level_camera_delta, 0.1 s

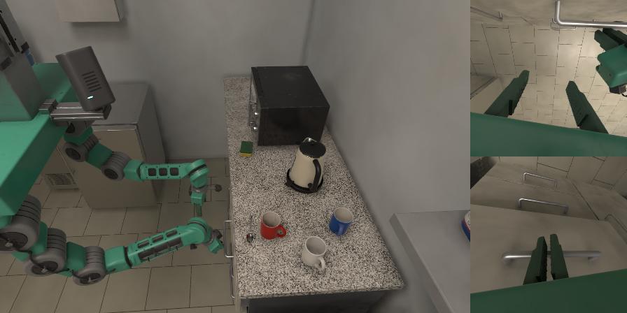R -43 1165 648, 39 89 24, -51 0 86, 9. L -139 1045 770, 0 100 0, -15 0 -99, 70. Base. Camera 1953, 1 69 73, 100 -1 0

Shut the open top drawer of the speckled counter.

R524498504501502498501 L501500501 B500500500
